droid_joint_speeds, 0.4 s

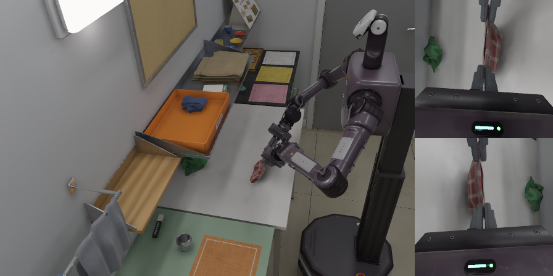R joints 31 42 -64 113 -30 -43 10, 463 -7 131, 50 44 -75, 83 0 56, 4. L joints 35 59 -68 117 -27 -29 12, 463 101 129, 49 -44 -75, -83 0 -55, 3. Torso joints 830. Base. Camera 258 1483 1324, 27 -76 -59, -96 -28 -8

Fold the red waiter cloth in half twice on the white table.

[-0.17, 0.11, -0.33, 0.08, 0.86, -0.03, -0.60, 0.99, -0.28, 0.08, -0.19, 0.07, 0.72, -0.06, -0.54, 1.00, 0.000, 0.000, 0.000, 0.000]
